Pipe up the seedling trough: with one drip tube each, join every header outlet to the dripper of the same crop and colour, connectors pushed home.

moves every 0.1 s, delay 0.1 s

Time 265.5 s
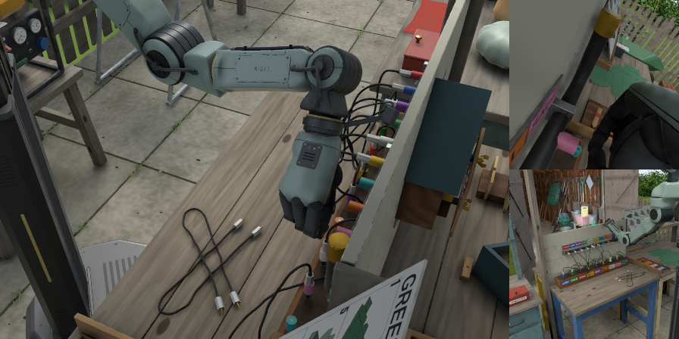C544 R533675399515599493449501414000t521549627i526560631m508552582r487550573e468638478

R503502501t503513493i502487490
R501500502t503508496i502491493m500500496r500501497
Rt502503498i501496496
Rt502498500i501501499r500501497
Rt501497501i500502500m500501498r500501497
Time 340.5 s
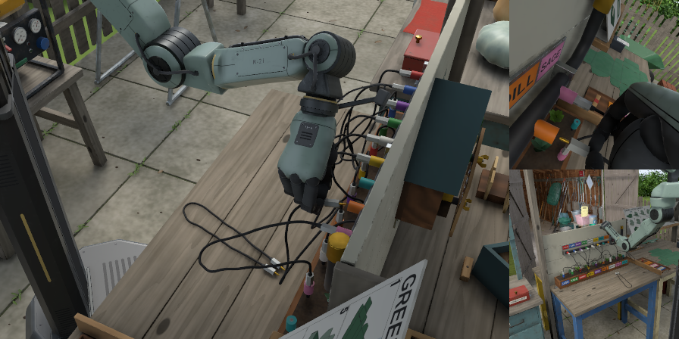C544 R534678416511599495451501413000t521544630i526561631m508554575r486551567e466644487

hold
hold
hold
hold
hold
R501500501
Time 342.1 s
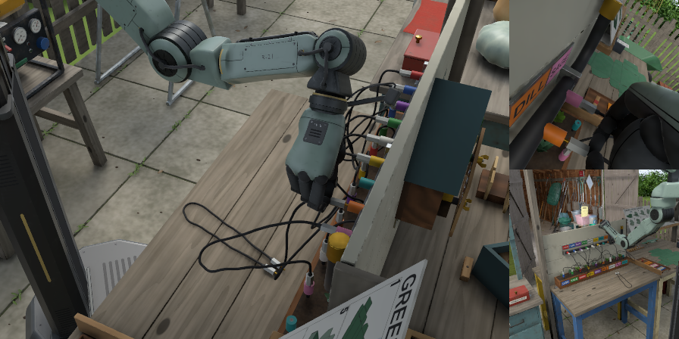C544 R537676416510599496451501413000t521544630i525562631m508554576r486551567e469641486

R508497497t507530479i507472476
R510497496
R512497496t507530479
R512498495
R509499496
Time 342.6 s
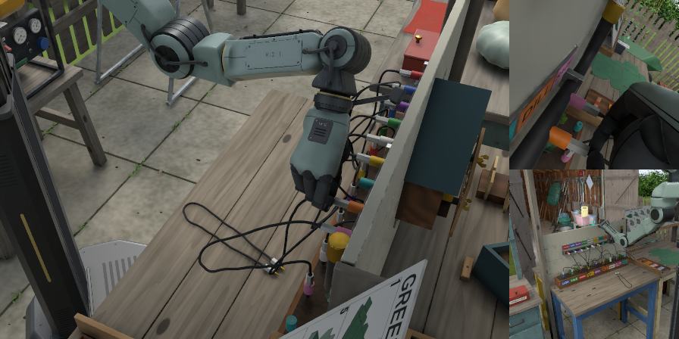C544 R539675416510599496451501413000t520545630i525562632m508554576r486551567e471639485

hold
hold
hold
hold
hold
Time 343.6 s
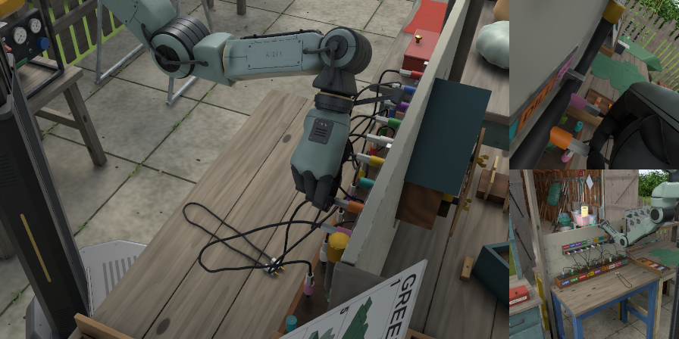C544 R539675416511599495451501413000t520545630i525562632m508554576r486551567e471639486

R500500501t503498497i499509496m500499509r500497509
R499498501t502484499i497524498m500500509r500499509
R496487502t502479501i497526500m500499506r500500508
R492477503499500499500t500482501m500500503r500499505
R487482507497500496500i499506500m500499505
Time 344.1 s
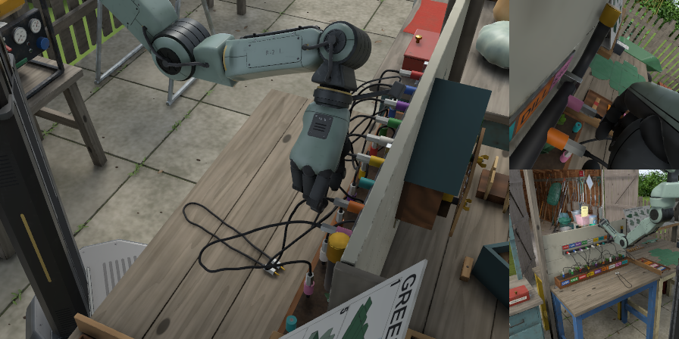C544 R537670417511599495451501413025t522526629i522588630m508553585r486549578e470641486

R482493511496499493500
R478503515494498491500t501500500i500499500
R475510517493498489500t500501500
R472515519493499488500
R470517520493498489500
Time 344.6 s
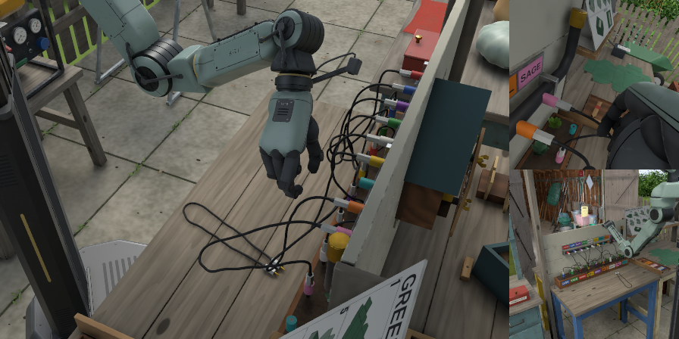C544 R526672424530594484453500412026t522525629i522588630m508552590r486548580e452659497

R470519521493498490500
R469525521494498491500
R468531521495497494500t500499500
R468539521496497496500
R472549518498498499500
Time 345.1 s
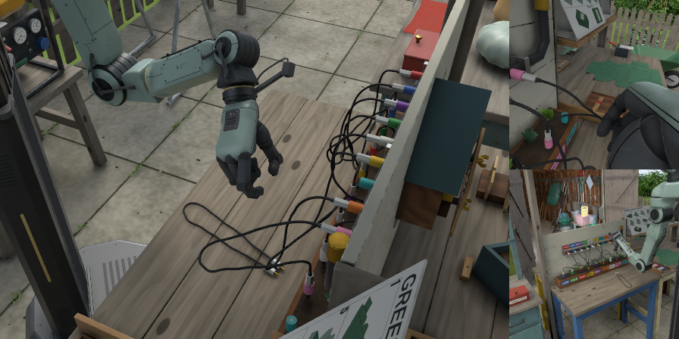C544 R509687435544587477458497409027t522525629i522588630m508552590r486548580e422674512

R478558514500498503500
R486563511502498506500
R494565508504498508500
R500565505505498509500
R507560502505498509500
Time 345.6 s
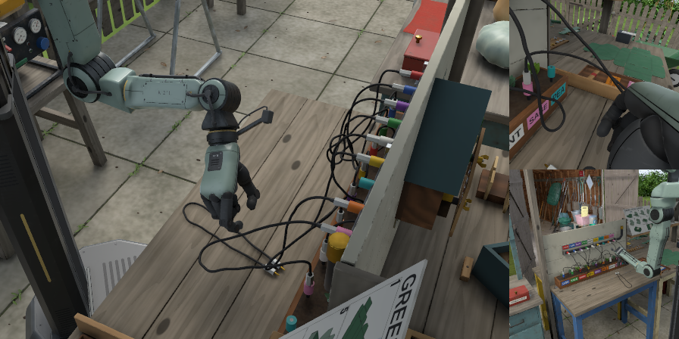C544 R502722441535592482462496408027t522524629i522588630m508552590r486548580e412676517

R515547497505498508500
R521531492504499506500
R524515490
R520504491
R510499495
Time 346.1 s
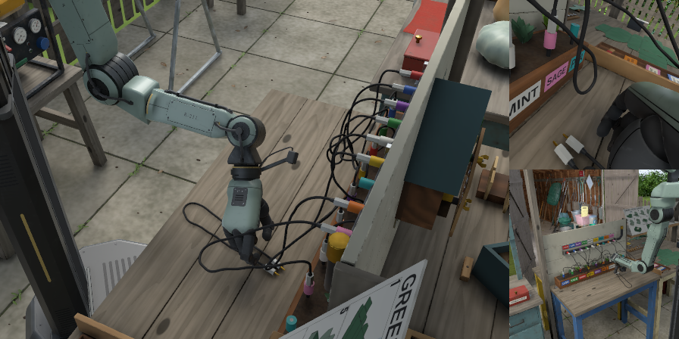C544 R512737438527596488464498407027t522524629i522588630m508552590r486548580e427673511

R502499499
hold
hold
R498508496t500503500i500497500
R497517492t500505500i500495500
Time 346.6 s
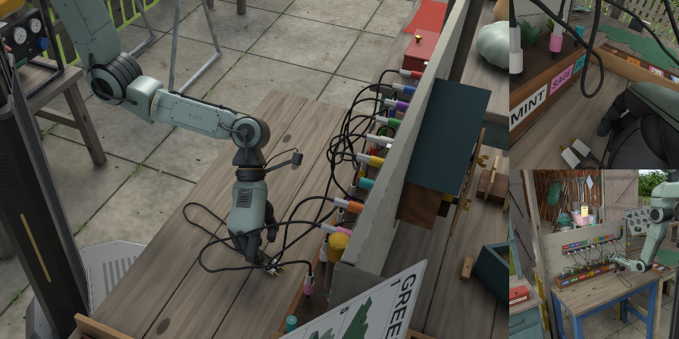C544 R512738437527596488464498407026t522525629i522588630m508552590r486548580e427672510

R497519492
R497516494t500504500i500495500
R498512497i501495500
R500509500i501495500
R500506500t500502500i500495500
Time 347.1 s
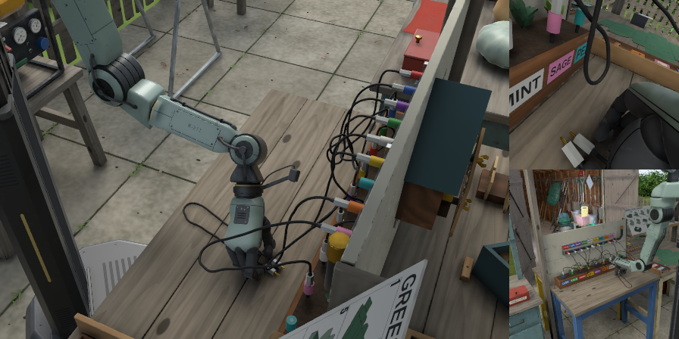C544 R512746434527595488464498407016t522531628i523580630m508552590r486548580e429672508

Rt500502501i500495500
Rt500503501i500495500
Rt500503501i501495500
Rt500504501i501495500
R499504500t500504501i501495500
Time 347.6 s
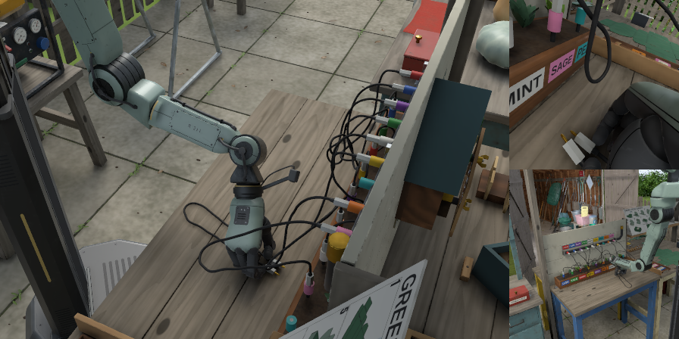C544 R512746434527595488464498407008t523535627i524572630m508552590r486548580e429672508

Ri500495500
Rt499504501i500495500
Rt499499501i500495500
Rt500506499i501493497m500500499r500500499
Rt501516494i503485490m500500496r500500497
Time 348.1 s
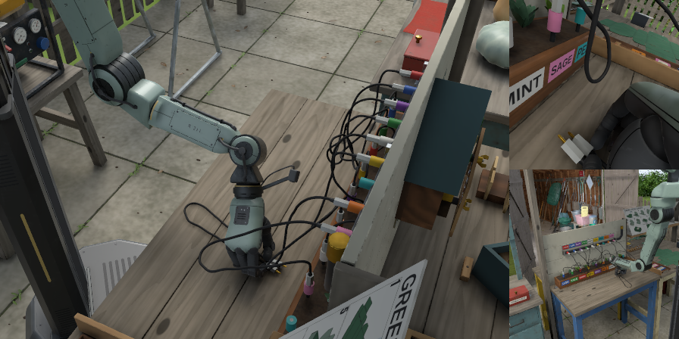C544 R512746434527595488464498407002t523537627i525565631m508552589r486548579e429672508

Rt502526487i505478483r500500496
Rt503528485i505476482m500500496
Rt503528484m500500496r500500497
Rt503529484i505476483m500500496r500500497
Rt504529483i506475482m500500496r500501497
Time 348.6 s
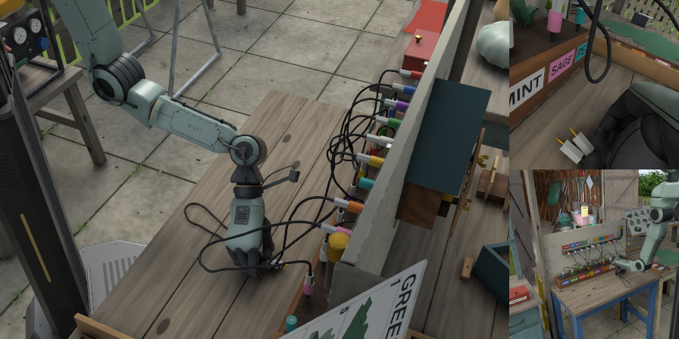C544 R512746434527595488464498407000t523540628i525563630m508552583r486548574e429672508

R499502500t504530482m500500496r500501497
R499498500i506474480m500500496r500501497
R499493500
R500488500t504531480i507473479m500501497r500501497
R500490500
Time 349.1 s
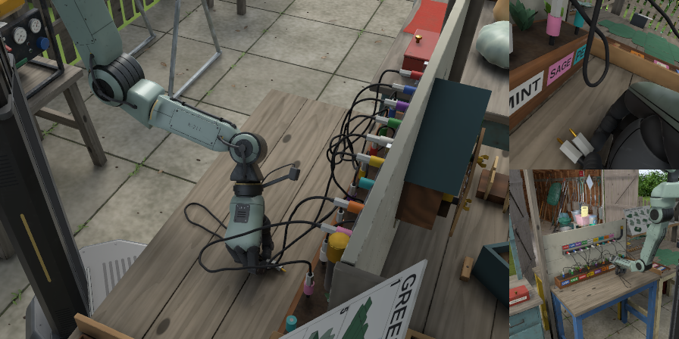C544 R511743434527596488464498407000t523541629i525563631m508553577r486550570e428672509

hold
Rt505531479i507472477r500502499
hold
R500498501
R496490504499500500500
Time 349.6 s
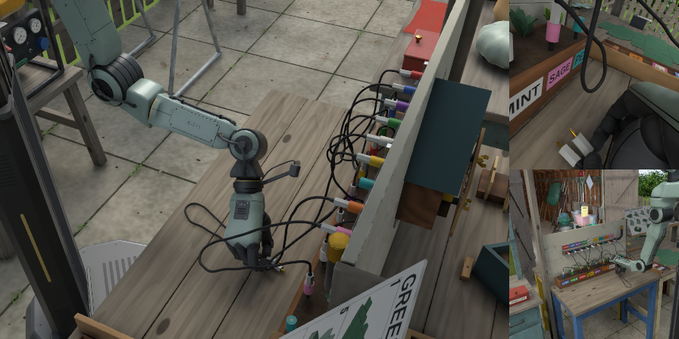C544 R511742434527596488464498407000t523542630i525563631m508553576r486552568e428672509

R491480508498500500500
R487469512497500500500
R484461515496499499500
R482456516495499499500
R480452516494499500500
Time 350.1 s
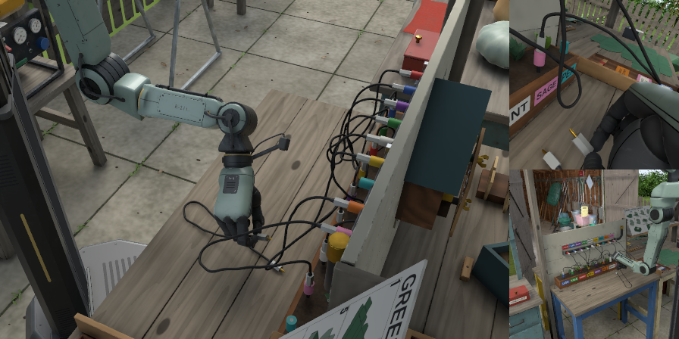C544 R504724441528594481464492407000t523542630i525563631m508553576r486552568e416675516

R480449515495499500500
R480449514495499500500
R481449512495499499500
R482448511495499499500
R485446509494499500500
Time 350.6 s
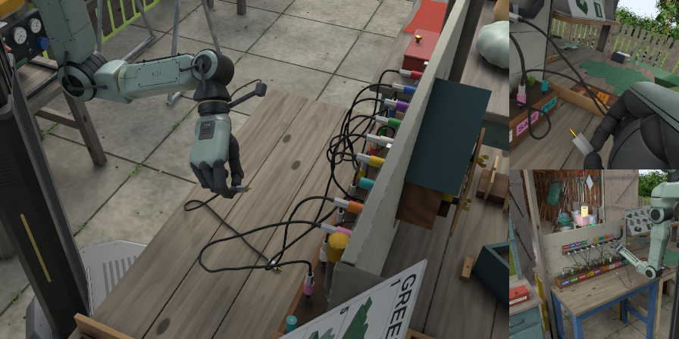C544 R494695448530591473466483407000t523542630i525563631m508553576r486552568e406677521

R487446507494500500500
R489445506495500500500
R491444504495499500500
R494444502495499499500
R495444501494499499500
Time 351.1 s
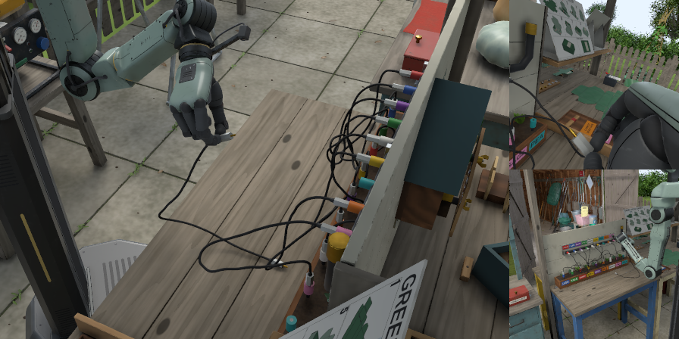C544 R488664451532588464467474409000t523542630i525563631m508553576r486552568e410676520

R496443501494499500500
R498445500495499500500
R499456500496499500500
R499469500497500500500
R499484500
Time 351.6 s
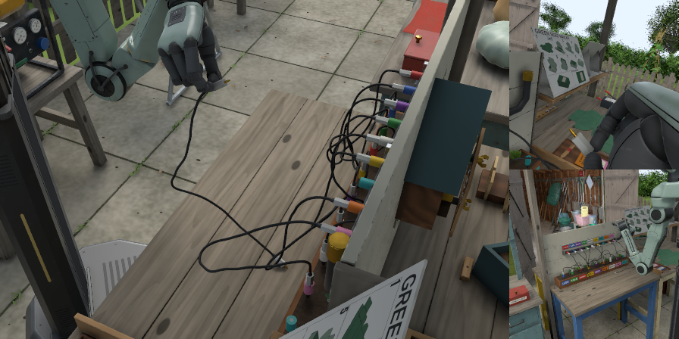C544 R486638451533584457469467411000t523542630i525563631m508553576r486552568e427673516

hold
hold
R500500499
hold
hold
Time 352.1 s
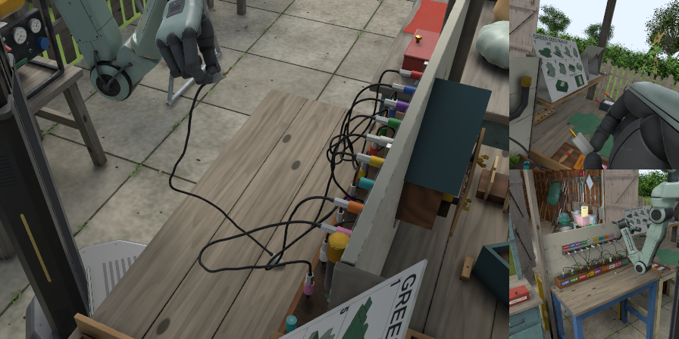C544 R486637450533584457469466411000t523542630i525563631m508553576r486552568e428673515

hold
hold
hold
hold
R502509495500498504500
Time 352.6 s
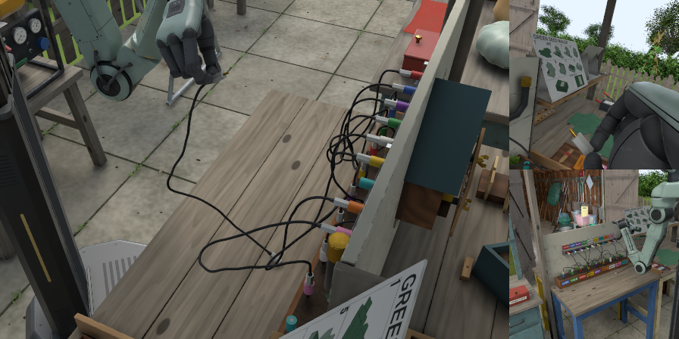C544 R486637450533584457469466411000t523542630i525563631m508553576r486552568e428673515

R503519488499496510500
R494520475495492514500
R484516464492488517500
R476513459491486517500
R472512458490486516500
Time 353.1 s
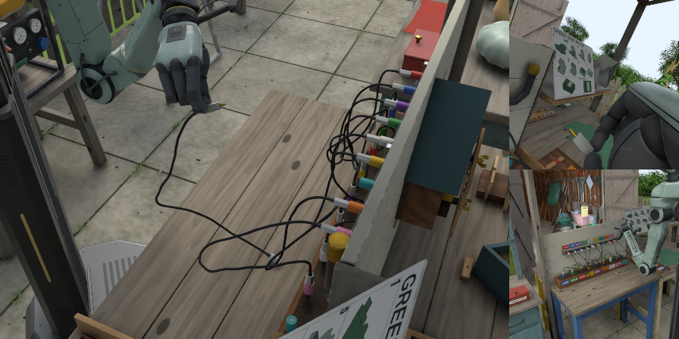C544 R480646435517587453495453412000t523542630i525563631m508553576r486552568e416675515

R469509460489488515500
R467506465488490514500
R466505468488491512500
R466504471488493511500
R467504474489495510500
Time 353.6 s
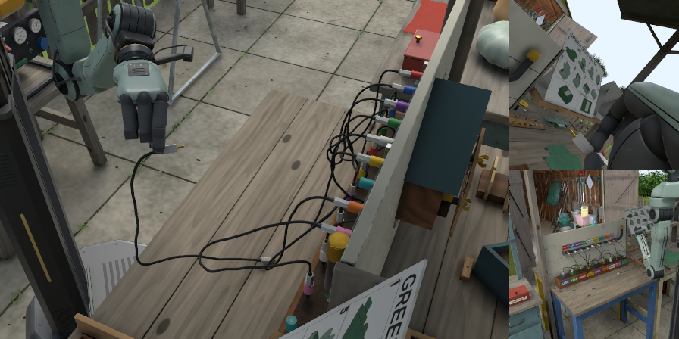C544 R462650415505579439525439425000t523542630i525563631m508553576r486552568e402677522

R473505479491496508500
R481506485494498505500
R491503493497499503500
hold
hold
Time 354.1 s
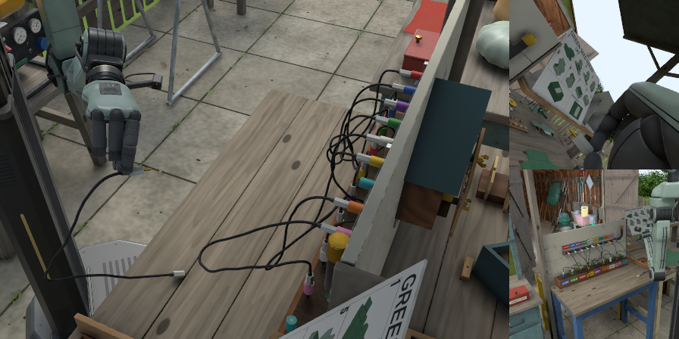C544 R453652408501573432534436432000t523542630i525563631m508553576r486552568e398677526

hold
hold
hold
hold
R500501500
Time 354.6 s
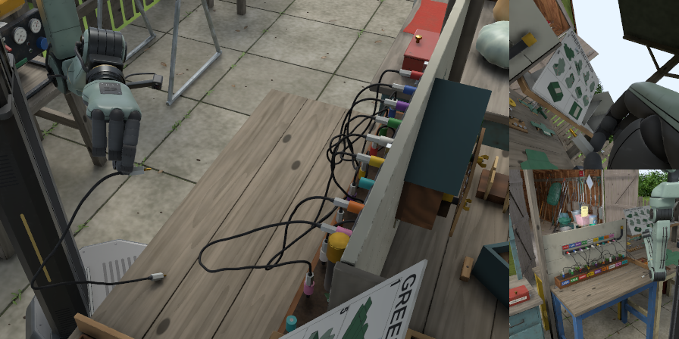C544 R453652408501573432534436432000t523542630i525563631m508553576r486552568e398677526

R500506500e500506501
R500514500e500514500
R500520500e499519501
R500523500e498520503
R500523500e498520502
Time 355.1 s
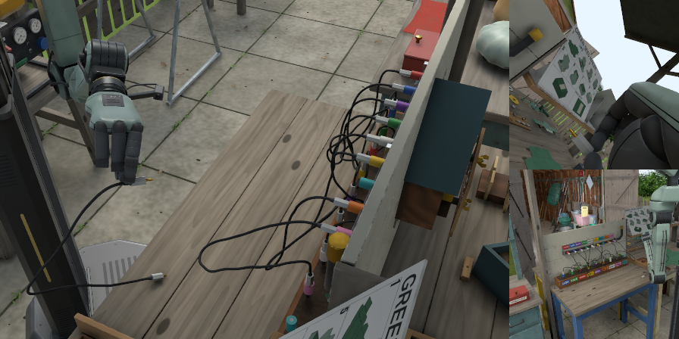C544 R453661408501573432534436432000t523542630i525563631m508553576r486552568e398684527

R500519500e500520500
R500513500e502520497
R500505500e502512497
Re501503499
hold
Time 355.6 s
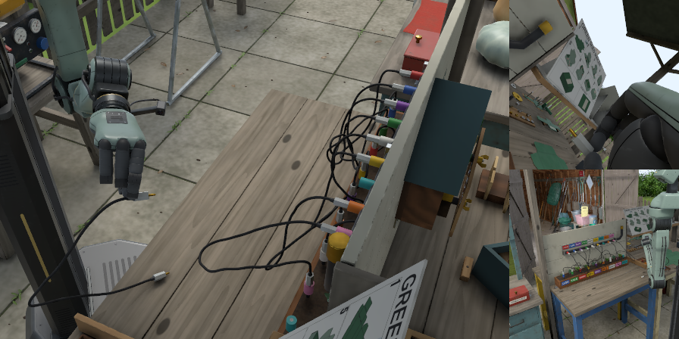C544 R453666408501573432534435432000t523542630i525563631m508553576r486552568e398691526

hold
hold
R500502499494499503500
R501502497488498506500
R502502494484497509500
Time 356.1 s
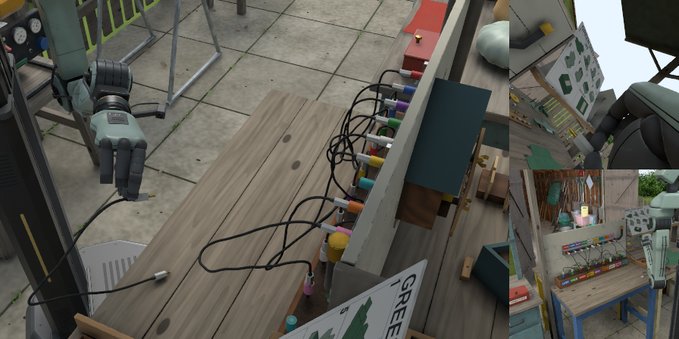C544 R453667407499567426538431438000t523542630i525563631m508553576r486552568e396691529

R504502491480496512500
R506503487477495514500
R507504484476494516500
R506504486477493517500
R504504490478491517500
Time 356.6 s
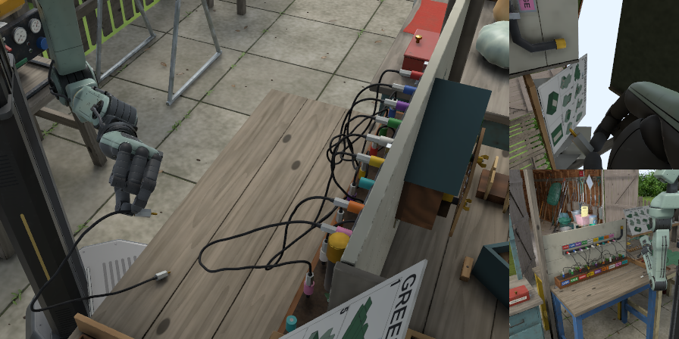C544 R456667399494530405563427473000t523542630i525563631m508553576r486552568e395691533

R502506495479490518500
R500508500480490518500
R501509502482489519500
R502509500483488519500
R503508497484487519500
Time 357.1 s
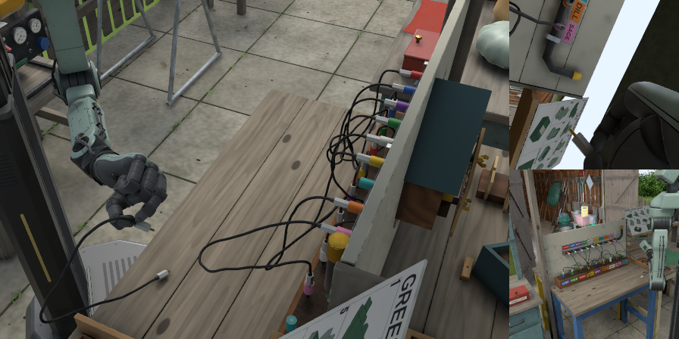C544 R457669398510493401587452513000t523542630i525563631m508553576r486552568e398691533

R504507494485486520500
R505508491485485521500
R507508490486483521500
R508508489488481522500
R508508489491482520500
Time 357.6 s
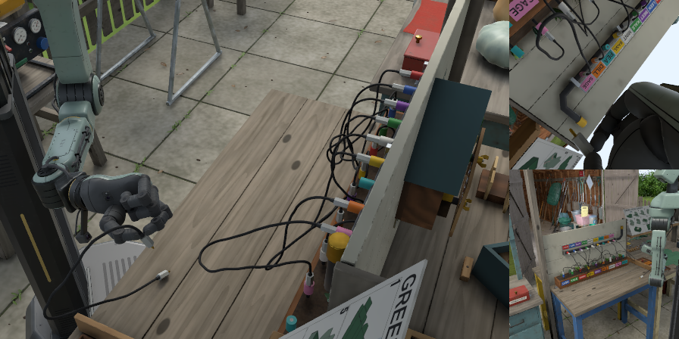C544 R462674394546477414588497548000t523542630i525563631m508553576r486552568e401691515

R507507489493484518500
R507506491495487514500
R507505492497490510500
R505503496499494506500
hold
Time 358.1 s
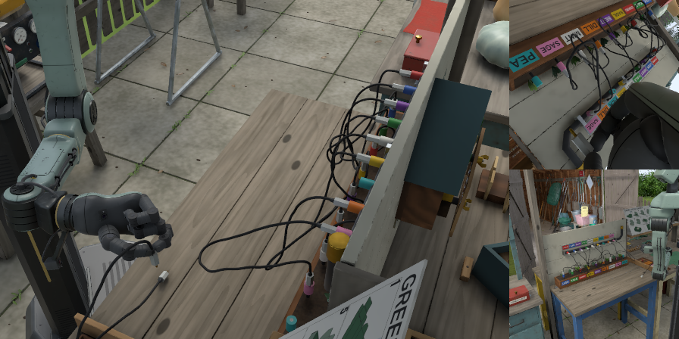C544 R466678391568483429573521565000t523542630i525563631m508553576r486552568e402688498

R501499500
hold
hold
R500500500
hold
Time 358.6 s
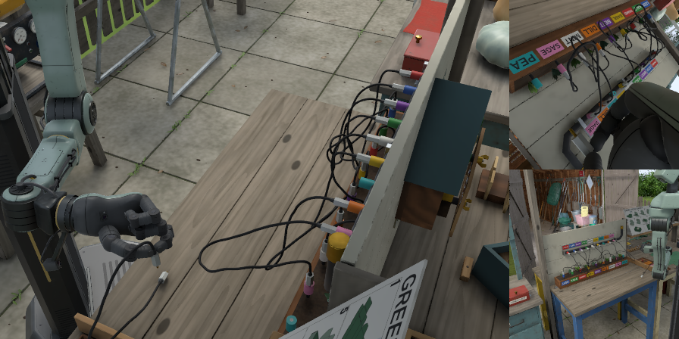C544 R467678390568484429573521565000t523542630i525563631m508553576r486552568e402688497

hold
hold
hold
hold
hold
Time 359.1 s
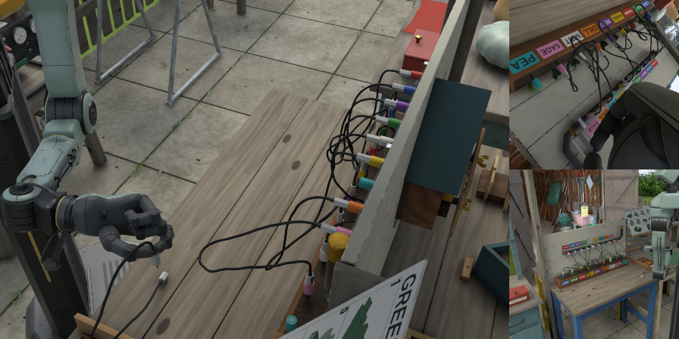C544 R467678391568484429573521565000t523542630i525563631m508553576r486552568e402688497

R508504497500499500500
R518509493500499501500
R527514488501498501500
R534517486501498501500
R540518485501498501500
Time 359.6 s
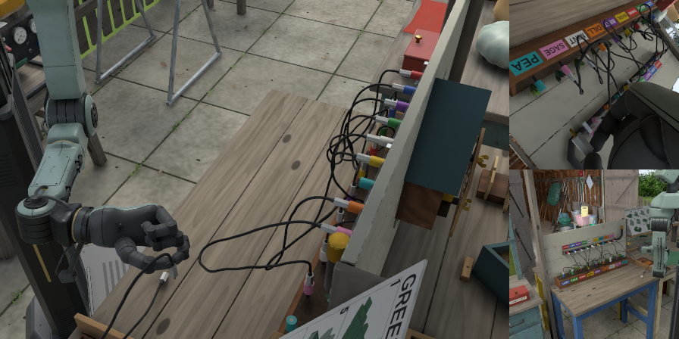C544 R478683386570485430571521567000t523542630i525563631m508553576r486552568e405686491

R544518486501497502500
R546516488501497502500
R547514491501497502500
R548514494501497502500
R549514497501497502500
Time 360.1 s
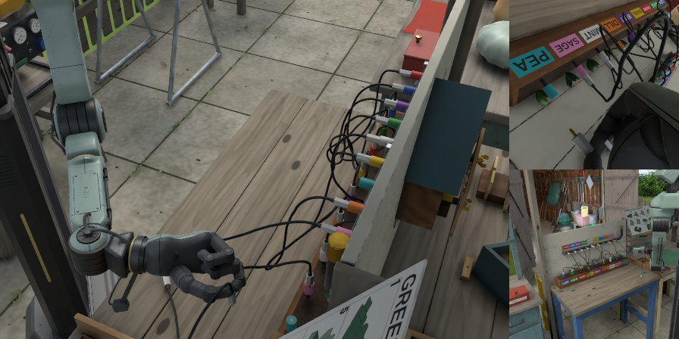C544 R504692380574487434567521571000t523542630i525563631m508553576r486552568e415680478

R548517501
R544519504
R532517505
R519511504
R508505502
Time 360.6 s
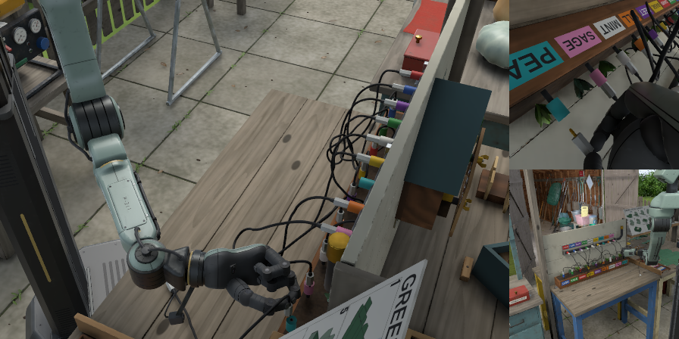C544 R524701381575488435565522572000t523542630i525563631m508553576r486552568e425674472

hold
R500500500
hold
hold
hold
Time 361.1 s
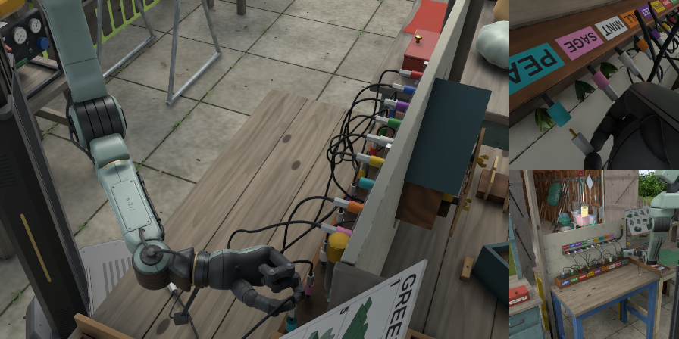C544 R525702381575489435565522573000t523542630i525563631m508553576r486552568e426674471

R500502501
R501505502
R501506501
R500504500
R500504500
